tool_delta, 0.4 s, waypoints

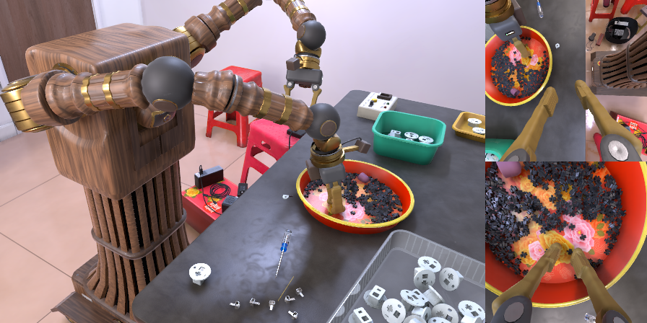R 211 536 696, 26 96 2, 7 0 -100, 19. L 143 424 901, -15 85 -50, -95 0 30, 32. Camera 557, 0 53 85, 100 -1 0

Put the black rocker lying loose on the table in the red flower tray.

R494507445500501499500 L500500500500500500500
